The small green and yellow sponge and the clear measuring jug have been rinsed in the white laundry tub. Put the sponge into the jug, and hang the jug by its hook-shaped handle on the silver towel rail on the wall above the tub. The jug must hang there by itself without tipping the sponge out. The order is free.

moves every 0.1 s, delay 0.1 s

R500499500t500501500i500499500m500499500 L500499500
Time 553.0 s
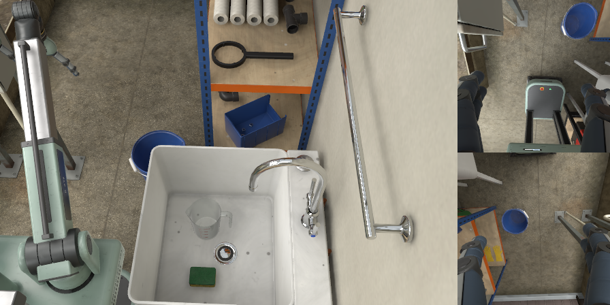C556 R345773516500600500400500505126t500425646i512574647m488574647e349722493 L299772523500600500600500495126t500575645i512426647m488426647e298721500

R503500497500501500500t500512500i500488500m500488500
R507502494500502501500
R517507487501504502500t500511499i500489499m500489499
R528512479501507503500t500507499i500490499m500490499
R540517470502510504500t500506500i500489500m500489500
R549520464502512505500t500506500i500495500m500495500
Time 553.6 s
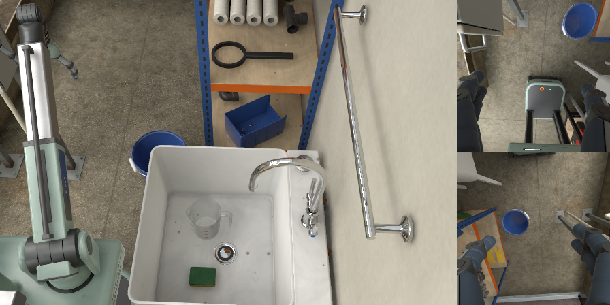C556 R349775513498600501400498509104t500439645i512559647m488559647e354724490 L299772523500600500600500495126t500575645i512426647m488426647e298721500

R555522459502514506500t500506500i500495500m500495500
R558523457501515506500t500505500i500499500m500499500
R559524455501515506500t500502501i500493500m500493500
R559524455501515506500t500502500i500498500m500498500
R559523455500515506500i500499500m500499500
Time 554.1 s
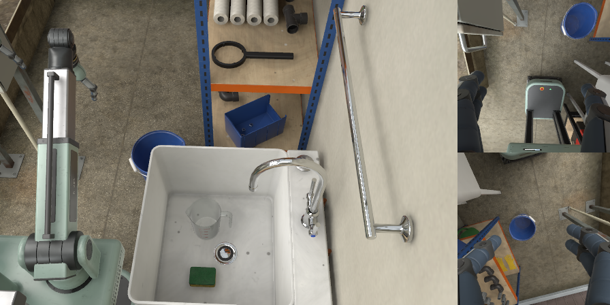C556 R369783498491600504404491526088t500446646i512551647m488551647e374733472 L299772523500600500600500495126t500575645i512426647m488426647e298721500

R559523454500515506500t500510500i500493500m500493500
R558523454499515506500t500500499i500501500m500501500
R558523453499515506500t500500499i500501500m500501500
R557523453499515506500t500497500
R556524452499515506500t500499500
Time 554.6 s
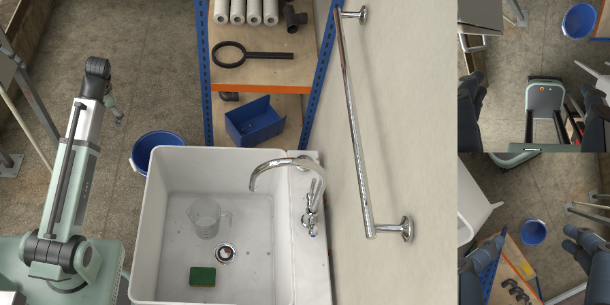C556 R391792480484598507412482545081t500450645i512548647m488548647e396742453 L299772523500600500600500495126t500575645i512426647m488426647e298721500

R555525451499515506500
R554525450498514506500
R554526450498515506500
R552527449497514507500
R551528449497515507500
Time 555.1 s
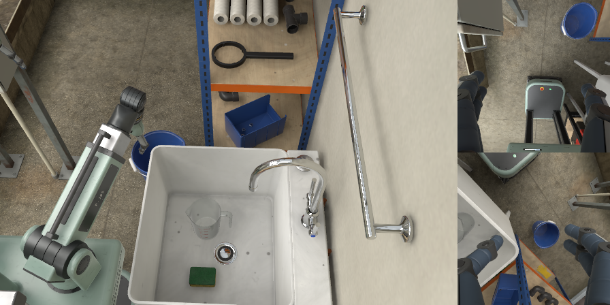C556 R412802461477597510425476561084t500449645i512549647m488549647e415752435 L299772523500600500600500495126t500575645i512426647m488426647e298721500

R549529448496514507500
R548530448496515507500
R546532447496514507500
R545534447495514507500
R543536447495514507500
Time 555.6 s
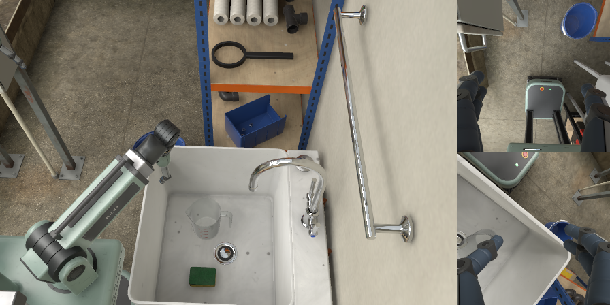C556 R431814441469594511441472575084t500449645i512549647m488549647e433762418 L299772523500600500600500495126t500575645i512426647m488426647e298721500

R542537447494514508500
R540539447493514508500
R538542448493514508500
R536544448492513508500
R535547450492513508500
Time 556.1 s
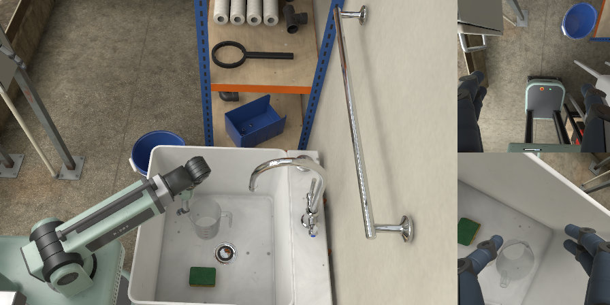C556 R447829421460591511459472587084t500449645i512549647m488549647e450775402 L299772523500600500600500495126t500575645i512426647m488426647e298721500

R533549451491513509500
R532552452490513509500
R530554454490512509500
R529556457489511509500
R527558459489511509500
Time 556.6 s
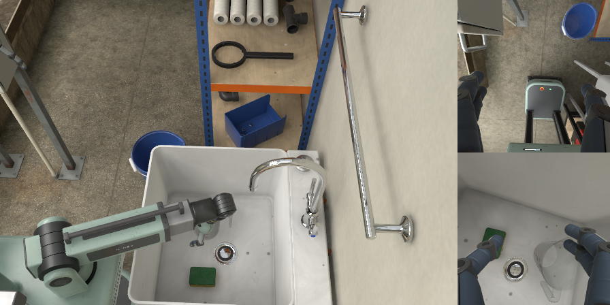C556 R460848402451587509479478595084t500449645i512549647m488549647e466792389 L299772523500600500600500495126t500575645i512426647m488426647e298721500

R527561462489511509500
R526563465488511509500
R524562469488510509500
R521558474489509508500
R517548480491507506500
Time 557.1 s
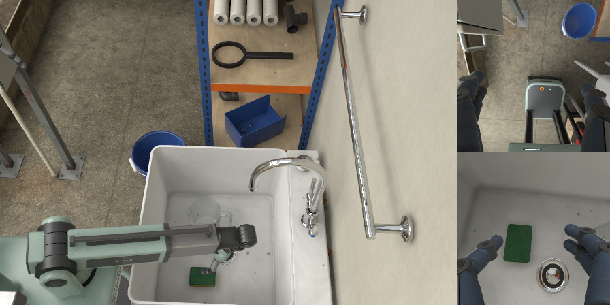C556 R470871387441580505495491599084t500449645i512549647m488549647e482815380 L299772523500600500600500495126t500575645i512426647m488426647e298721500

R512536486493505504500
R508522491
hold
hold
R500501500499500500500
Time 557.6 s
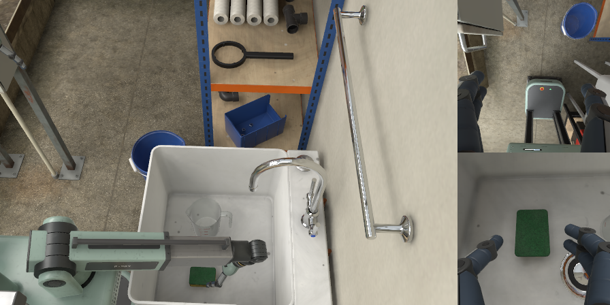C556 R475885381436577502502499600084t500449645i512549647m488549647e491829377 L299772523500600500600500495126t500575645i512426647m488426647e298721500

hold
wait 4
R499498500
hold
hold
R500498500
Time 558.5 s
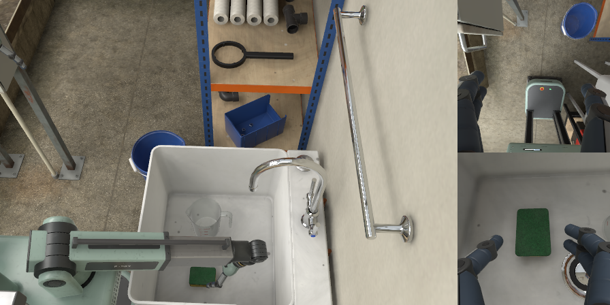C556 R475886381436577501502500600084t500449645i512549647m488549647e491829377 L299772523500600500600500495126t500575645i512426647m488426647e298721500

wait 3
R499504499500501500500
R498510499500502500500
R498519498
R498525498501503500500
R499529498
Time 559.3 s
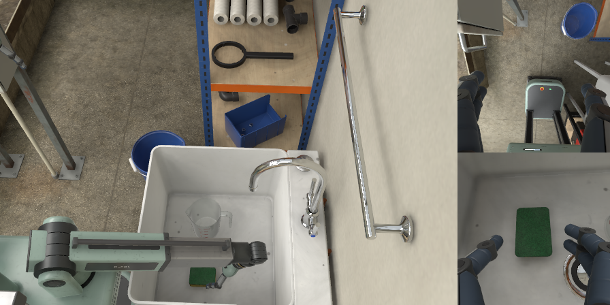C556 R475888381436577502504500600084t500449645i512549647m488549647e491831377 L299772523500600500600500495126t500575645i512426647m488426647e298721500

R499529499
R499524500
R499517500500500500500
R499510500
hold
